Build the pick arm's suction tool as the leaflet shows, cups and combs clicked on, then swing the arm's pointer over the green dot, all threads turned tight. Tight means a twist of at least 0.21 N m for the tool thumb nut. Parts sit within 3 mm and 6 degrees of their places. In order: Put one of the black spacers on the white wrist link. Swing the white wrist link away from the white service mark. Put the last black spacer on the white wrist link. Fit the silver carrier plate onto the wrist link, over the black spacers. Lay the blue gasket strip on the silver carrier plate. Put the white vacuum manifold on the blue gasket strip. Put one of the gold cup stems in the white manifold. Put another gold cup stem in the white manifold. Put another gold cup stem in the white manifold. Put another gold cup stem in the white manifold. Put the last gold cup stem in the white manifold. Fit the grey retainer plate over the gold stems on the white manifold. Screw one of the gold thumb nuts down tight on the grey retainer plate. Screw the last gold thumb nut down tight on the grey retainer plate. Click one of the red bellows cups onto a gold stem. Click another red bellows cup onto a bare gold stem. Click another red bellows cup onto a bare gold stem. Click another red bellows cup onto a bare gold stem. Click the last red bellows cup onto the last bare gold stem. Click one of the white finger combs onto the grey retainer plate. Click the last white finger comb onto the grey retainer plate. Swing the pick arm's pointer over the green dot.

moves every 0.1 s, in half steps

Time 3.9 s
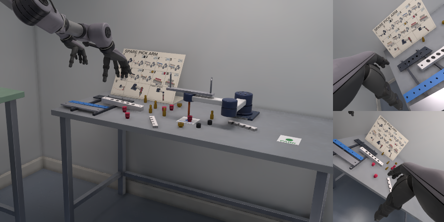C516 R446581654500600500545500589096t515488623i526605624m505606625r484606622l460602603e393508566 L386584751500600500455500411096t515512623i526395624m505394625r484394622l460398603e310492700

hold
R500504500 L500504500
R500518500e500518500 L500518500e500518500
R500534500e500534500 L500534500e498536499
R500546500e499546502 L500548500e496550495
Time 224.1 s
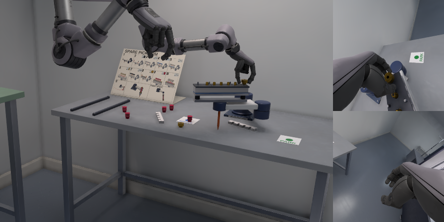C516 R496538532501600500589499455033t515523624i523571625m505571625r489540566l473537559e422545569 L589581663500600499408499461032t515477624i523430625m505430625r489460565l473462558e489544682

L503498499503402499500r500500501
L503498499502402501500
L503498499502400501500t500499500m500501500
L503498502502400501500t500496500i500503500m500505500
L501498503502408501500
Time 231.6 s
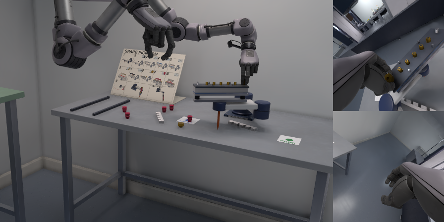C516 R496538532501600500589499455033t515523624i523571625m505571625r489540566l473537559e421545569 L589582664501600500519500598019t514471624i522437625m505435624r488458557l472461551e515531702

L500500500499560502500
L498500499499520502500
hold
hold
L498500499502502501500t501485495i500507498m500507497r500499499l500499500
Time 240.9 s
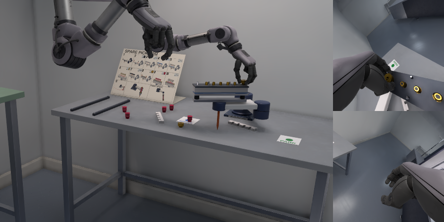C516 R496538532501600500589500455033t515523624i523571625m505571625r489540566l473537559e421544569 L588582663500600501419500558019t515470624i522436625m505435625r488458556l472461551e495545702

L501500503499600502500
L501500503499602502500
L501500503498600503500
L503500502498602503500
L503500502499596502500
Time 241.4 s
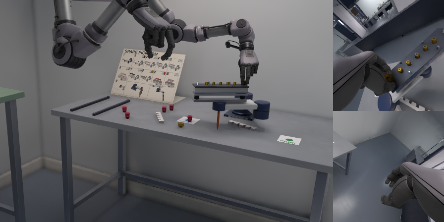C516 R496538532501600500589499455033t515523624i523571625m505571625r489540566l473537559e421545569 L588582664501600501500499600019t515471624i522437625m505436625r488458556l472460551e515531702

L500498500499560502500
hold
hold
Lt500488497i500504499m500507498r500499500l500499500
Lt500491498i500503499m500505498
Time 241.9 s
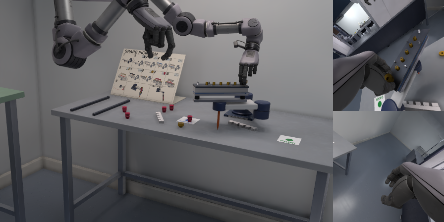C516 R496538532501600500589499455033t515523624i523571625m505571625r489540566l473537559e421545569 L589582664500600500535500594020t515471624i522437625m505436625r488457556l472460551e522525697

L500500500500502500500t500497499i500501499m500502499
Lt500499500i500499500m500500499r500501500l500501500
L500500500500494500500t500500499m500499500
L498500499499478502500i500499500
L498502499500446500500t500500499i500499500m500499500
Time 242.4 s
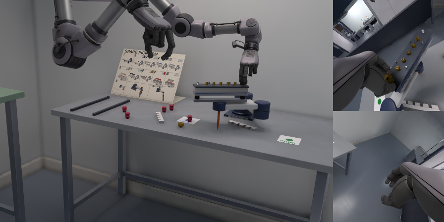C516 R496538532501600500589499455033t515523624i523571625m505571625r489540566l473537559e421544569 L588582664500600500529500596023t515473624i522435625m505434625r488458556l472461551e520526699

L501502498500416500500t500502500i500497500m500497500
L498502499500404500500t500503500i500497500m500496500
L499500497500400500500
L499500497498402499500i500498500r500500501l500500501
L499500497498400499500t500501501i500498500r500501505l500501504
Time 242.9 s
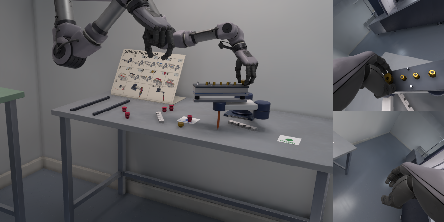C516 R496538532501600500589500455033t515523624i523571625m505571625r489540566l473537559e421544569 L588582663499600500439499579030t515476623i522431625m505430625r488458556l472461551e501541705

L501500498501398498500r500501505l500501504
L504500498501398498500r500501506l500501505
L502500497501402498500r500501505l500501505
L501500498501402498500i500499500r500501504
L501500498503402499500r500500503
